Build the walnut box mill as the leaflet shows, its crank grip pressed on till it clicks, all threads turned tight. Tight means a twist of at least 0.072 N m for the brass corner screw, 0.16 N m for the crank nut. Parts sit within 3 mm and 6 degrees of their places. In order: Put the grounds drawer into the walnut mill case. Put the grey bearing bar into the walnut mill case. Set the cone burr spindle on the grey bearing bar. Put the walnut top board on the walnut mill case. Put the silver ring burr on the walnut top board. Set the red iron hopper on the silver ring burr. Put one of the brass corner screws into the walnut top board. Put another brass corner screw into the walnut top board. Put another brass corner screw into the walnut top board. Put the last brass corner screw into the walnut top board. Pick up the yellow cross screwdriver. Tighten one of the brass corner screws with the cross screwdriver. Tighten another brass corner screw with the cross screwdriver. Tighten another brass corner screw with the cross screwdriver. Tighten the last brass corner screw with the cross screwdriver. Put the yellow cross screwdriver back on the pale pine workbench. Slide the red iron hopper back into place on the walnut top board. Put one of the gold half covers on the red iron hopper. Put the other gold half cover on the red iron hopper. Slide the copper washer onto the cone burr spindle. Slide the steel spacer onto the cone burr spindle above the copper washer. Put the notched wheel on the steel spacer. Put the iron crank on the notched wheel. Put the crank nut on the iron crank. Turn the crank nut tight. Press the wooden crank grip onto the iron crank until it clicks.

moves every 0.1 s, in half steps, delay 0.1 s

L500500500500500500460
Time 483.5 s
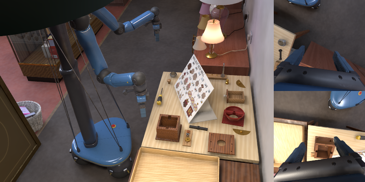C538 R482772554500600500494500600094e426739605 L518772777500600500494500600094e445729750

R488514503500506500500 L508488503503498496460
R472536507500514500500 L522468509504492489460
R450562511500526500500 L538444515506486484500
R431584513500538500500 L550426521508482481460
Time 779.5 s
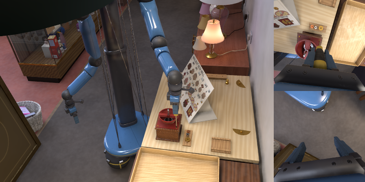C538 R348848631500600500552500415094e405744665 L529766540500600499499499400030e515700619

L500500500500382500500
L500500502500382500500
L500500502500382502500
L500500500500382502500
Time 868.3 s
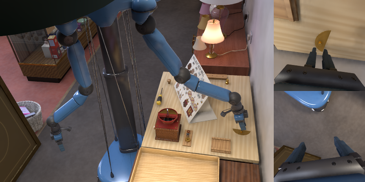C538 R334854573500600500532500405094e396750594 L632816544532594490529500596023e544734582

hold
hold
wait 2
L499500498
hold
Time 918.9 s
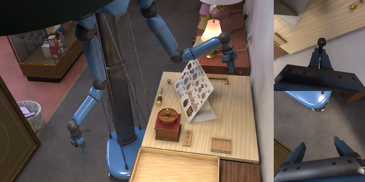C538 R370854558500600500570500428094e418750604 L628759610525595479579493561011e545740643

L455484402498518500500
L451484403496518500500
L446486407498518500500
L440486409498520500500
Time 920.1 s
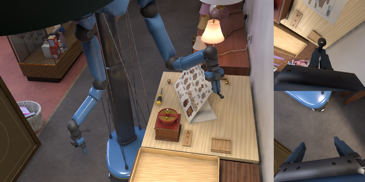C538 R370854558500600500570500428094e418750604 L585751553514594469597494524011e533739622

L405498445498518502500
L402498449500520502500
L400500457500520502500
L396502463500518502500
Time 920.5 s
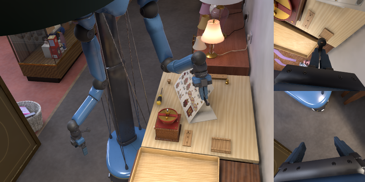C538 R370854558500600500570500428094e418750604 L564751541509594467599494510011e525740619

L395504469500518502500
L393504475500518504500
L393506481502520504500
L392510489502520502500
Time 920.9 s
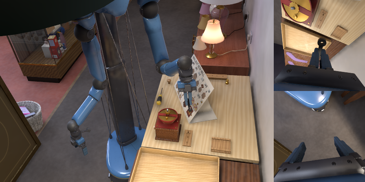C538 R370854558500600500570500428094e418750604 L540751535502594466600496496011e517741617

L392514497502518502500
L394520505504518502500
L399528517506518502500
L409534528508516502500
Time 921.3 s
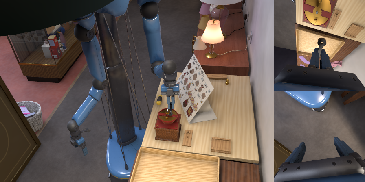C538 R370854558500600500570500428094e418750604 L517755534497595469598497482011e509743620

L438536531508510502500
L469532528508506502500
L489520517
hold
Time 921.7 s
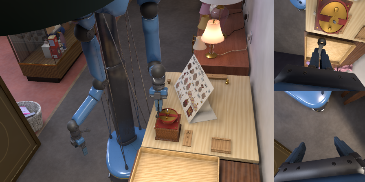C538 R370854558500600500570500428094e418750604 L505762541494597475597500475011e506745625

hold
hold
hold
B500508500
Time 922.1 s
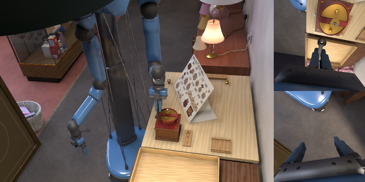C538 R370854558500600500570500428094e418750604 L505762541493597475597500475011e506745625

B499521500
B498531500
B498532500
B499525500
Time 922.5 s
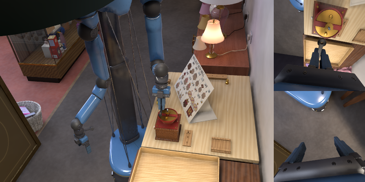C538 R379854564500600500570500428094e427750610 L514762547494597475597500475011e515745631

hold
hold
hold
hold
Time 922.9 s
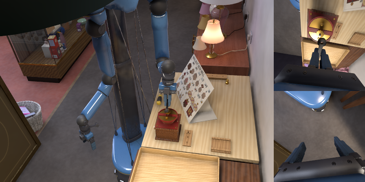C538 R382854566500600500570500428094e429750612 L517762549493597475597500475011e518745633

hold
hold
hold
hold
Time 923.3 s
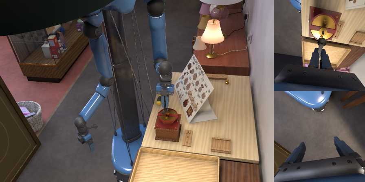C538 R382854566500600500570500428094e429750612 L517762549493597475597500475011e518745633

hold
hold
L494518496
L500534498
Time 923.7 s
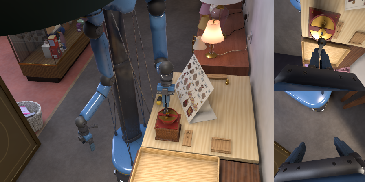C538 R381855566500600500570500428094e429750612 L516764548494597475597500475011e518745633

L504540500
L504536502
L502530502
L500520500
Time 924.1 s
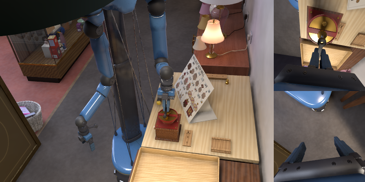C538 R382854566500600500570500428094e429750612 L517772548493597475597500475011e518746636

L498512498
R500502500
hold
hold
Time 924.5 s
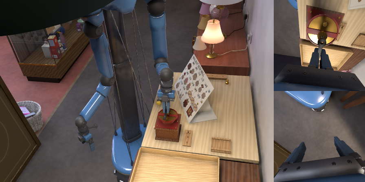C538 R382854566500600500570500428094e429750612 L516773548494597475597500475011e518746637

hold
hold
L500500502
L500500504
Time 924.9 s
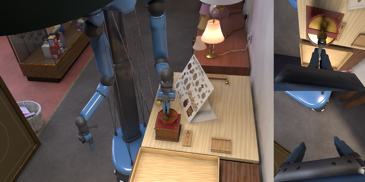C538 R382854566500600500570500428094e429750612 L516773548494597475597500475011e518746637

hold
hold
L502500500
hold
L500502500
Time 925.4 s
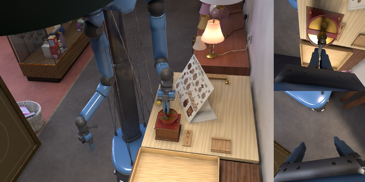C538 R382854566500600500570500428094e429750612 L517773548494597475597500475011e518746637

L498504498500500502500
L498506498
L500510500
L500512502
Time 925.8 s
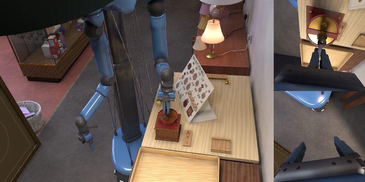C538 R382854566500600500570500428094e429750612 L516774548493597475597501475011e518746637

L500512502
L500512500
L500512500
L500512500
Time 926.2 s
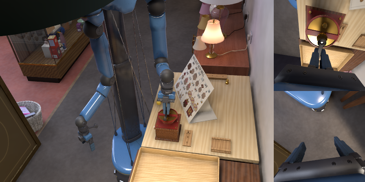C538 R382854566500600500570500428094e429750612 L516776548493597475597501475011e518746638

L500512500
L500512500
L500510500
L500506500
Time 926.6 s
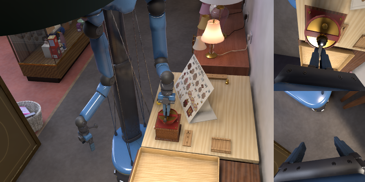C538 R382854566500600500570500428094e429750612 L516779548493597475597501475011e518747639

hold
hold
L500502500500500500510
hold
hold
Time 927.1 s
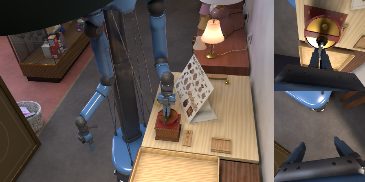C538 R382854566500600500570500428094e429750612 L516779548493597475597501475015e518747639

hold
L500500500
L500488500
L502474498500500500516
